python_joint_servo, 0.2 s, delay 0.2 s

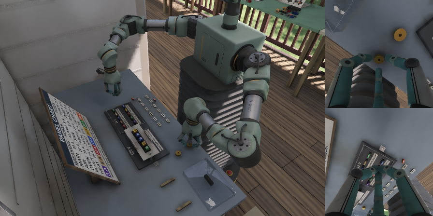R joints 89 42 -95 94 -123 101 17, 529 -237 129, 0 0 -100, -100 -7 0, 0, tips 0 -8 147, 6 3 146, -7 3 146. L joints 71 46 -100 139 -149 102 53, 305 182 37, 0 0 -100, 98 -19 0, 36, tips 0 26 146, 23 -13 146, -22 -13 146. Torso joints 386. Base. Camera 726 704 901, -33 -64 -69, -89 46 -1
right.servo_j([1.545, 0.727, -1.665, 1.638, -2.143, 1.759, 0.300])
right.gripper.move(0.000)
right.move_thumb(0.000, -0.008, 0.147)
right.move_index(0.006, 0.003, 0.146)
right.move_middle(-0.007, 0.003, 0.146)
left.servo_j([1.237, 0.801, -1.753, 2.422, -2.605, 1.781, 0.921])
left.gripper.move(0.036)
left.move_thumb(0.000, 0.026, 0.146)
left.move_index(0.023, -0.013, 0.146)
left.move_middle(-0.022, -0.013, 0.146)
torso.move(0.386)
base.move(0.000, 0.000, 0.000)

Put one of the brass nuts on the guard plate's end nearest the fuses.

right.move_thumb(0.000, -0.004, 0.144)
right.move_index(0.002, 0.001, 0.144)
right.move_middle(-0.004, 0.000, 0.144)
left.servo_j([1.204, 0.789, -1.768, 2.396, -2.638, 1.762, 0.926])
left.move_thumb(0.000, 0.025, 0.147)
left.move_index(0.022, -0.013, 0.146)
left.move_middle(-0.023, -0.013, 0.146)
